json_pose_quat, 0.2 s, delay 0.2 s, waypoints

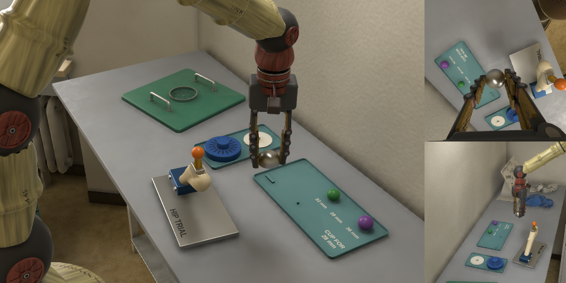R 571 140 1106, 1 0 -100, -88 47 -1, 44. Base. Camera 53 -625 1759, 37 74 -56, 89 -45 0
{"arm": {"position": [0.571, 0.140, 1.106], "rotation": [0.004, -0.514, 0.858, -0.005], "gripper": 0.044}, "base": [0.000, 0.000, 0.000]}

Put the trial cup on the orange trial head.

{"arm": {"position": [0.529, 0.175, 1.136], "rotation": [0.002, -0.514, 0.858, -0.002], "gripper": 0.034}}
